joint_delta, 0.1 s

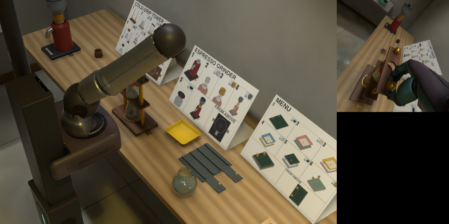R joints 34 52 66 116 -36 23 -37, 419 219 289, 0 -1 -100, 16 99 -1, 18, tips 13 28 124, 24 62 125, 7 60 125, -10 42 57, -22 42 51. Torso joints 824. Base. Camera -359 -1049 1377, 44 61 -65, 81 -59 0

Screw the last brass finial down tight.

R374327328579561295721485t506516496i499492497m500493497r500502499l501499501 B500500500
